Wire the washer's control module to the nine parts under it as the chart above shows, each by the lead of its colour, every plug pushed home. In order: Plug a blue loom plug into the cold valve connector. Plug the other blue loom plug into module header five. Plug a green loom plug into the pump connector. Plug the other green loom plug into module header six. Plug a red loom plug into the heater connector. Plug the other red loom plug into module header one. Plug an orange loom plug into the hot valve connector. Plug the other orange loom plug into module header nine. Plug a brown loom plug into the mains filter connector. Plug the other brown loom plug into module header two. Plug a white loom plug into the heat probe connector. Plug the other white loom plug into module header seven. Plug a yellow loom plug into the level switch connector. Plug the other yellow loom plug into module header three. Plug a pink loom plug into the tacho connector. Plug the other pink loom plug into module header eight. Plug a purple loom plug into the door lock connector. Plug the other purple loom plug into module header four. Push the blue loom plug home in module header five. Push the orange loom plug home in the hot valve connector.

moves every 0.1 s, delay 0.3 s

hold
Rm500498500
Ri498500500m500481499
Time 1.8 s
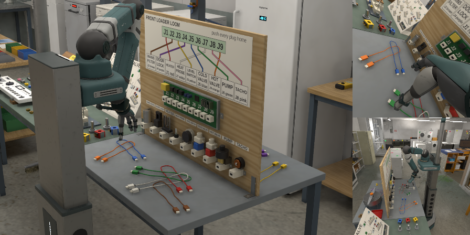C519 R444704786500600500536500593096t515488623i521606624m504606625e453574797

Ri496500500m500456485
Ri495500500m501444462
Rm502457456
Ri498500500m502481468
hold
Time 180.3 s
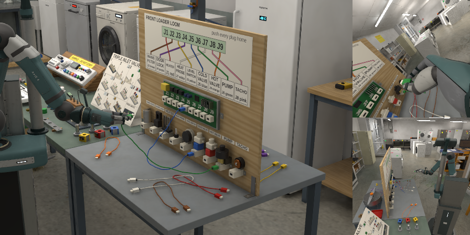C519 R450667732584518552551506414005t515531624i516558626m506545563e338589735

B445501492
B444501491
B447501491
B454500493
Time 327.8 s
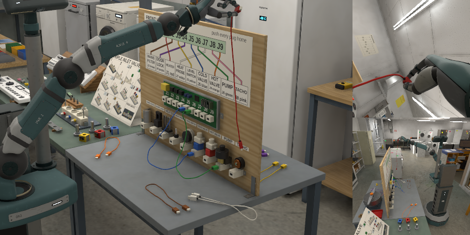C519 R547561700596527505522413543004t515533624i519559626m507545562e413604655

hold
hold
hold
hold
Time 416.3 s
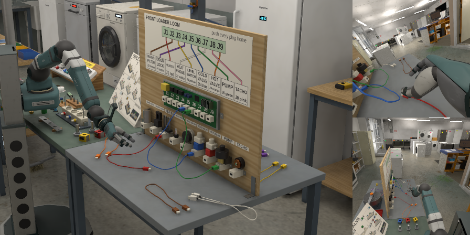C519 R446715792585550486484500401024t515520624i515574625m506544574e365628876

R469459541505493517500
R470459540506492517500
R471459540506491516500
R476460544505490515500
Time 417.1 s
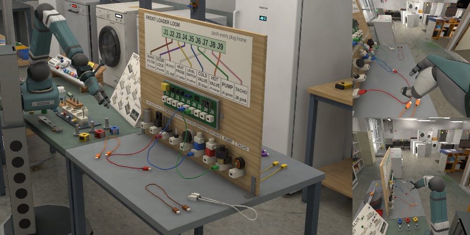C519 R420683825557582508500509400024t515520624i515574625m506544574e337592910

R511472560501480510500
R508472561501480510500
R505472562501480510500
R502471562501479510500
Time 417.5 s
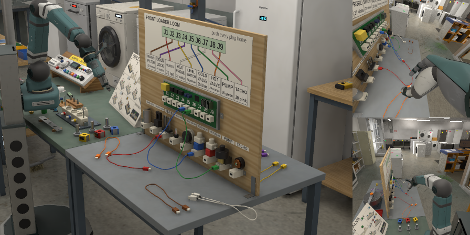C519 R419668851535591524524516404024t515520624i515574625m506544574e329588922

R498471562501478510500
R494470562500478510500
R493471562500477510500
R499475563500475509500
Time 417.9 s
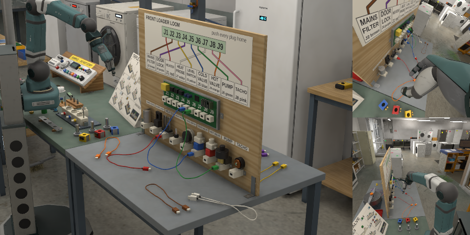C519 R420657873516594531546521413024t515520624i515574625m506544574e322587930

R506481566499473509500
R514488568499471507500
R519493569498471506500
R517495571498471505500
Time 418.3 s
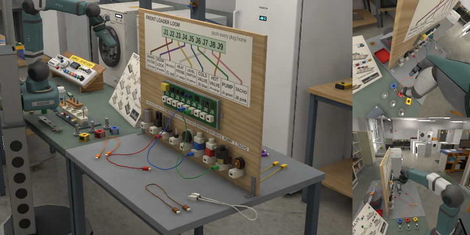C519 R416645898492594532568529433024t515520624i515574625m506544574e316587933

R513496573498471504500
R507496573498472504500
R503497574498472504500
R501499573498473503500
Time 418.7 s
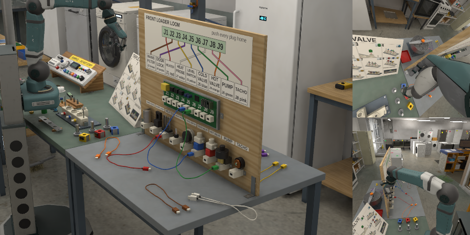C519 R422640928469593519588536470024t515520624i515574625m506544574e323587932

R502502572498475503500
R511509567498481503500
R523517563499487503500
R530522560499491502500
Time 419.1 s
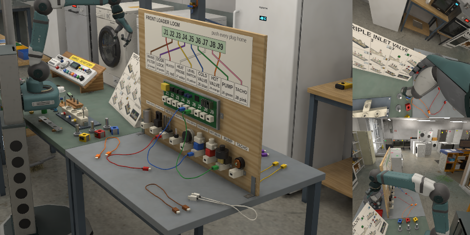C519 R424639956460591501591540506024t515520624i515574625m506544574e332588935

R530524558500492502500
R527524558500493501500
R526525558500494501500
R524526552499495502500
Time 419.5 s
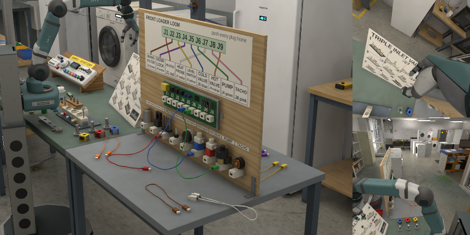C519 R433645981456589489586545525024t515520624i515574625m506544574e349593944

R521527543499496502500
R515522528499497501500
R509515516
R506509509500500501500
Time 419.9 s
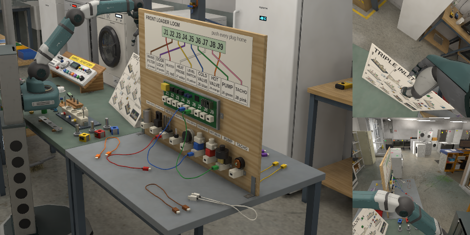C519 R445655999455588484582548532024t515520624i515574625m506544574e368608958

R505508506
R504506504
R501501501500499500500
hold
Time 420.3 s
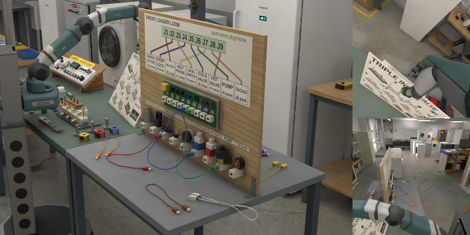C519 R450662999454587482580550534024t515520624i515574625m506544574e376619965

R500500500500500500500
R499501502t500504500i500496500
R495504508m500500499
R489508516m499500500
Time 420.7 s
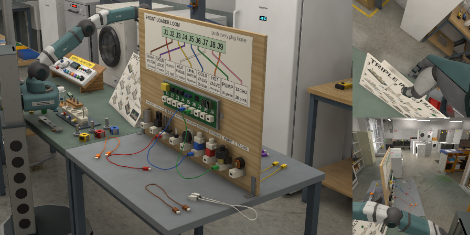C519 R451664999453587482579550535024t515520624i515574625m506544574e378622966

R486511521t500502500i500497499
R484512523500500500500i500499500m500500501
R484512524501500500500t500502500i500496500m501500500
R484512524t501506499i501493499m500500497
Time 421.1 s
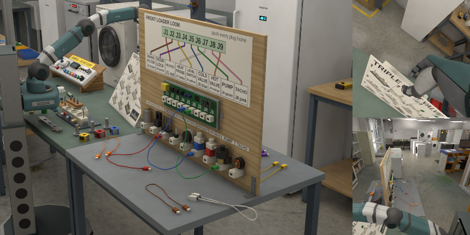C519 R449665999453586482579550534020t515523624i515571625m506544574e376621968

R484512524500500501500t500499500i500501500m499500500
R486511522i500503500m500500501
R490508516t499497501m500500502
R493505510
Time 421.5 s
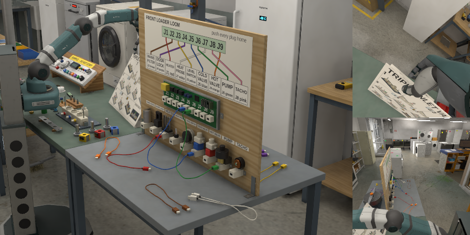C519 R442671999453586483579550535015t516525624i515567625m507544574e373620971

R496502504
hold
hold
R500500500
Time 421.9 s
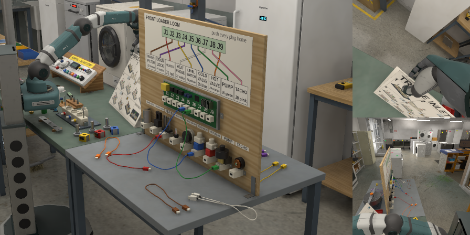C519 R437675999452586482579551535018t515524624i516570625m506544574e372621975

hold
hold
hold
R501500500
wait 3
R499503500t500505500i499496500
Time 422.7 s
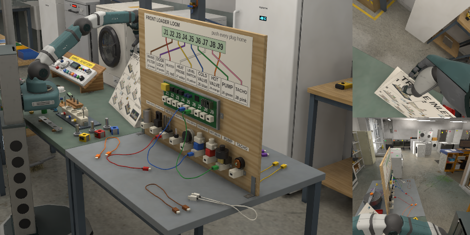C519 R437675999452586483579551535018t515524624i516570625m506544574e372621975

R499506500t500506500i500491500
Rt500506500i500494500
R500501500t500505500i500495500
Rt500501500i500499500
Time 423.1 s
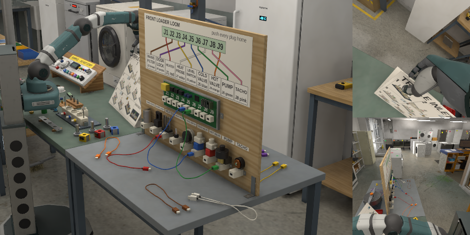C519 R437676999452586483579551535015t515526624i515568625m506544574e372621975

Rt501505499i501494499m500500499
Rt500502500i500498500m501500500
Rt500506498i500494498m500500499
Rt501512496i502489496m500500497
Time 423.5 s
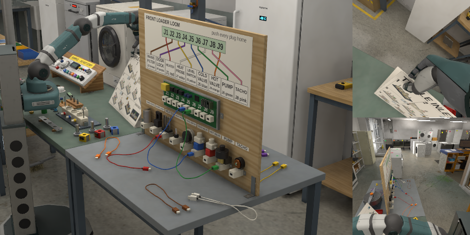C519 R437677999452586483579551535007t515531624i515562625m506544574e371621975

Rt499500500i500501500m499500500
Ri499505502m500500501
hold
Rt501505499i501495499m500500499
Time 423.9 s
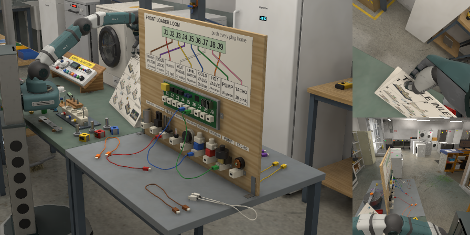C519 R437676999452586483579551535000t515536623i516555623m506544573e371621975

Rt501499500i500501500m500500501
Rt500504501i500497501
Rt500502501m500500501
Ri500496500
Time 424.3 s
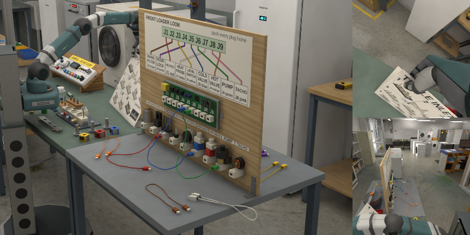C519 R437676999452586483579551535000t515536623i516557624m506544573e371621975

Ri501493499
Rt500505498i501495498m500500499
Rt501511496i502490496m500500497
Rt502517493i503486493
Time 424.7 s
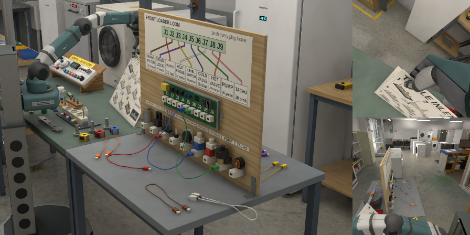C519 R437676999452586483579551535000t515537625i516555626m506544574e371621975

Rt502517493i503484493m500500497
Rm500500497
Rt501516494m500500497
Rm500500497
Rm500500497
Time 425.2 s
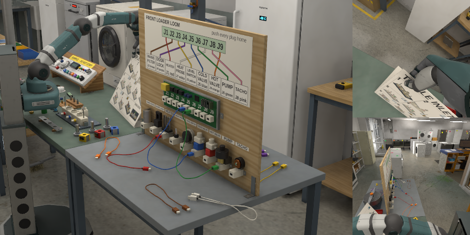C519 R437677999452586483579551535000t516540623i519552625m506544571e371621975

R500498500
R500497500m500500497
R499495500
R498494500m500500497
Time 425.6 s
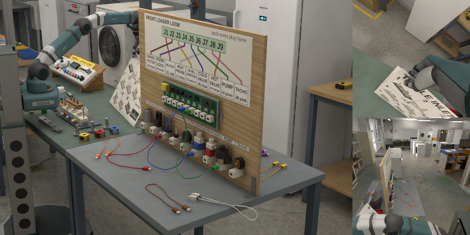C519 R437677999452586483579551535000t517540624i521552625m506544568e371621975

R497493501
R495493501500499500500
R492495501500498500500t501515494i499483492m500501499
R489496501500498500500
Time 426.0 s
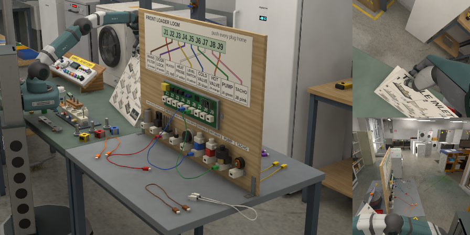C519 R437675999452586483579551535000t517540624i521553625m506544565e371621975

R485497501500497500500
R483498501500496500500i503484493
R482499501500496500500
R482500501500496500500
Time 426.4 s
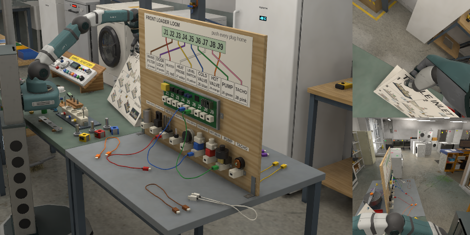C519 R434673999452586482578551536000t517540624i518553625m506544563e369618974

R485499501500497500500
R489499500500498500500
hold
R498499500
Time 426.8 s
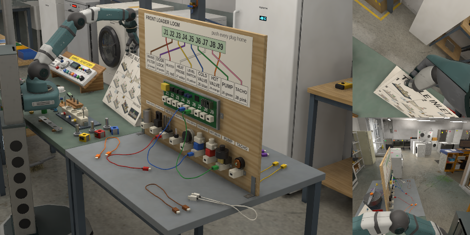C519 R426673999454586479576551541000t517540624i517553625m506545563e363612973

hold
hold
R496500500500499500500
R491500500500498500500
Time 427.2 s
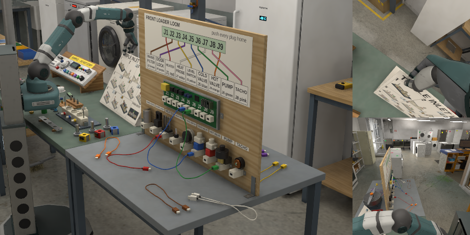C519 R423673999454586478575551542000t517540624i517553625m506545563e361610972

R486499500500497500500
R484499500500497500500
R483499499500496500500
R483500500500496500500
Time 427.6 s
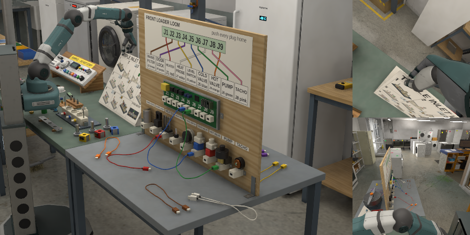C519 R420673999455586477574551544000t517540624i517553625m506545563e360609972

R484501500500497500500
R486503499500498500500
R490504499500498500500
R494504500
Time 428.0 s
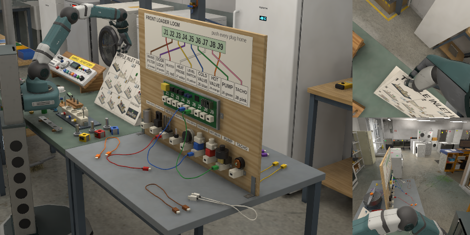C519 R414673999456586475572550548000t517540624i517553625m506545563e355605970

R498504500500499500500
R499505500
R499505500
R500506500
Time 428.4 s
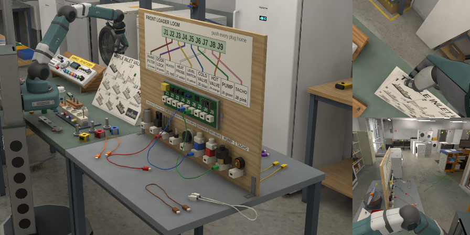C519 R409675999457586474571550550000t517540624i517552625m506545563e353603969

hold
hold
hold
R501500501
hold
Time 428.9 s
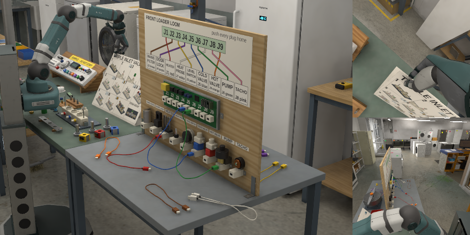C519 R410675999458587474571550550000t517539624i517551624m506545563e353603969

Rt501518493i502487494
hold
R500500500
hold
hold
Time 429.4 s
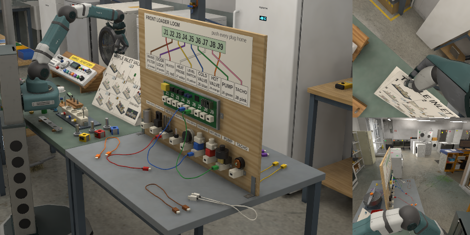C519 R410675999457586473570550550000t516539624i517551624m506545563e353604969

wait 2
Rt500509497i501493497
Rt500499500i500499500
Rt500498500i500502500
Rt500496500i499504500
Rt500490500i499512500m500500502
Rt500484500i499517500m500500504
Rt499489500i499513500m500499504
Rm500499507
Ri499502501m500500504
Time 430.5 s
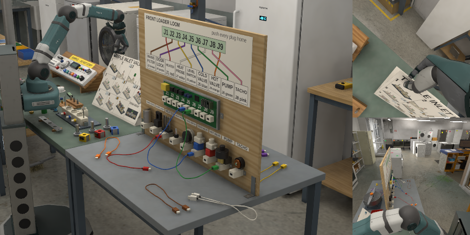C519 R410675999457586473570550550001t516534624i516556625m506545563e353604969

Ri500501501m500500503
Rm500500502
Rm500500502
Rm500500502
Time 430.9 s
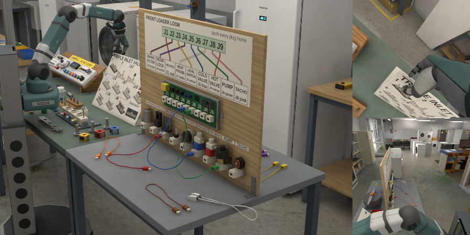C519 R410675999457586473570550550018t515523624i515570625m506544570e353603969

Rm500500502
Rm500500502
R501499500
R502496501
R504487501500501500500
R506474501500502500500
R501464492501503500500
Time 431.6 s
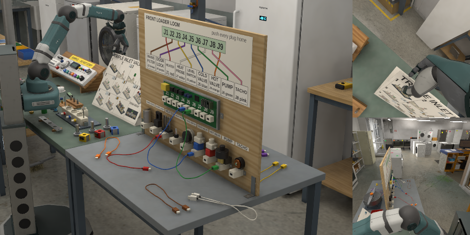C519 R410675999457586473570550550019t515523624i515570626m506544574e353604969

R491458475502506499500
R484458459503509498500
R484463449503511498500
R494473446502512499500
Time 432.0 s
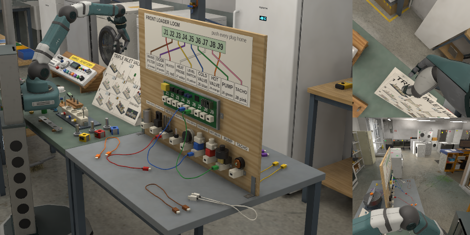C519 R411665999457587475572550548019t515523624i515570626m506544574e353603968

R507482443502514499500
R515487439502515498500
R518490437501515498500
R517492436501515498500
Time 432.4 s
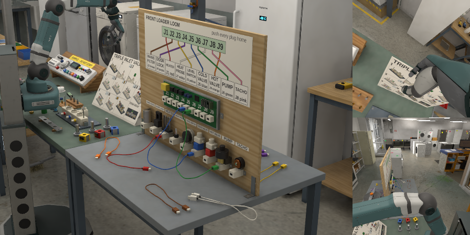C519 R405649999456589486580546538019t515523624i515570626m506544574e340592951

R514494435501515498500
R510493434501516498500
R506492432501516498500
R502493432500517498500
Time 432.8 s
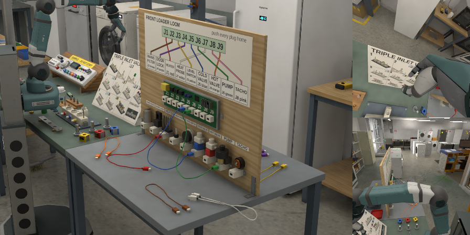C519 R411645991457590498589542520019t515523624i515570626m506544574e331588939

R499494432500518498500
R501495432500519497500
R506498431501521497500
R509501431501522497500
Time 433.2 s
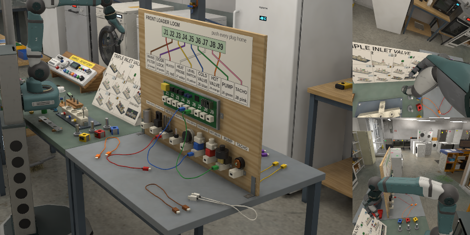C519 R413642964462592510592539498019t515523624i515570626m506544574e320587933

R508503430501523497500
R505504430501523497500
R501505429501523497500
R501509430500523496500
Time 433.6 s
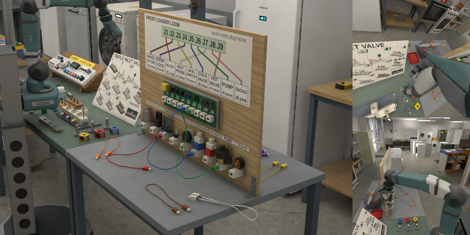C519 R413640941469593521590536474019t515523624i515570626m506544574e314587932

R503515432500523494500
R506521434500523493500
R508526437500522492500
R508528439500522491500
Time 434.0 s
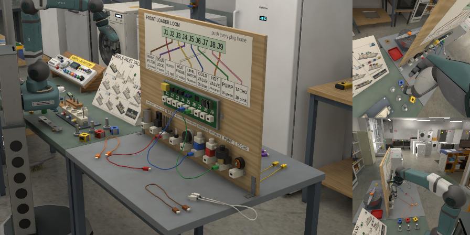C519 R416643910484594532575532442019t515523624i515570626m506544574e314587933

R505530439499521490500
R502529438499520490500
R499528439499520491500
R496528439499520491500
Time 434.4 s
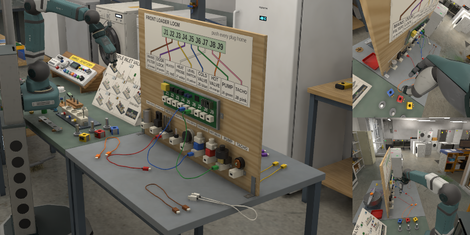C519 R419651888503594534557526422019t515523624i515570626m506544574e320587931

R492529439498520490500
R490528440498519490500
R488529441498518490500
R491534444497517490500
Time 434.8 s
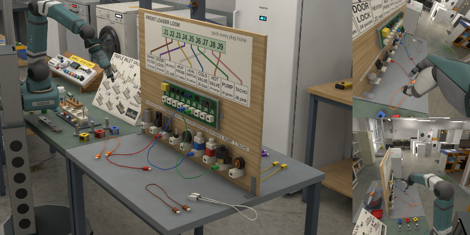C519 R421663863526592529534520408019t515523624i515570626m506544574e327587925

R498541448496515488500
R508546455495512487500
R515550462494510486500
R518552466494508485500
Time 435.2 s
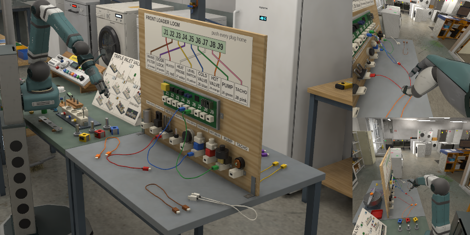C519 R418677836548587516508514401019t515523624i515570626m506544574e334590915

R519553467494508485500
R520553467495507484500
R520554467495507484500
R520553467495506484500
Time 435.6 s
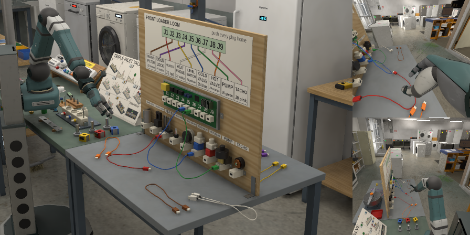C519 R424696819565576501495506400019t515523624i515570626m506544574e346599898

R519552468495506484500
R517547472496505486500
R513538477496503489500
R507525485497502492500
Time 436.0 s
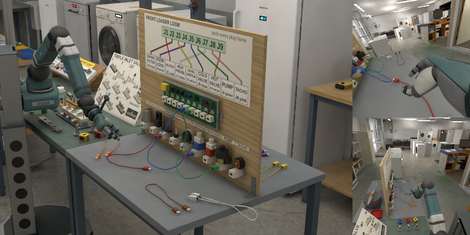C519 R434718804580559489486501401019t515523624i515570626m506544574e360619880

R502512494
hold
hold
hold
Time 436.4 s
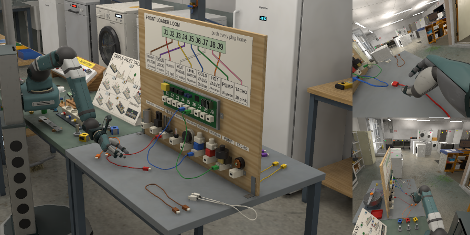C519 R440733794588544482481498402019t515523624i515570626m506544574e367639871

hold
R511504494
R523507488501499499500
R531510485501498499500
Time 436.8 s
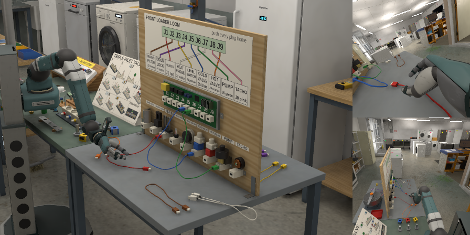C519 R440734794588544482481498402019t515523624i515570626m506544574e367641870

R533511484
R531514485500498499500
R527517489
R518515494500499500500
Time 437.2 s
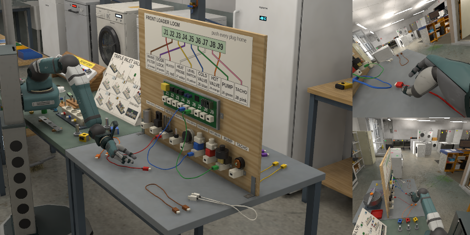C519 R449736790589543484482499402019t515523624i515570626m506544574e370648869

R510511497500499500500
R504505499
hold
hold
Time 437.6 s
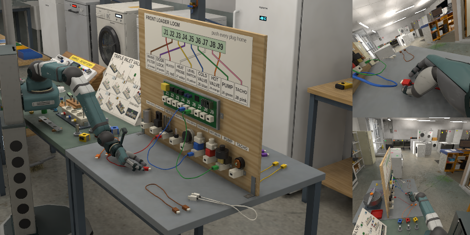C519 R461743785590542486485500401019t515523624i515570626m506544574e374662869

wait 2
Rt500504501i500494500
hold
Rt500505500i500494500
Rt500506500i500494500
